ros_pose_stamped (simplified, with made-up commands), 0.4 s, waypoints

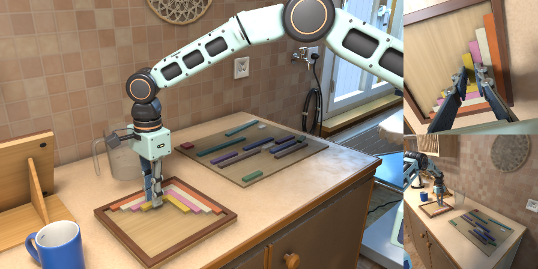R 596 304 45, 0 0 -100, 99 -16 0, 17. Base. Camera 38 783 513, 59 -71 -39, -77 -64 -1
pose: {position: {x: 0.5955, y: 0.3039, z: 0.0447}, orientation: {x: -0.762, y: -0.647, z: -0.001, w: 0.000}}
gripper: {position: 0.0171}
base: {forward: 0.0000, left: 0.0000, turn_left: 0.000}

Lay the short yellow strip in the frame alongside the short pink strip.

pose: {position: {x: 0.5955, y: 0.3039, z: 0.0447}, orientation: {x: -0.763, y: -0.647, z: 0.000, w: 0.000}}
gripper: {position: 0.0323}
